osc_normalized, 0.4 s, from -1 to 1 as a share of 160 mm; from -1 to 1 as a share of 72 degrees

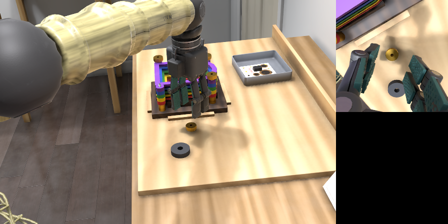R 662 -330 91, 0 0 -100, 38 -92 0, 50. Camera 277 -1131 640, 32 78 -54, 90 -42 -8

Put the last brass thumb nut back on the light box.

[0.001, 0.000, -0.039, 0.000, 0.000, 0.000, 0.10]
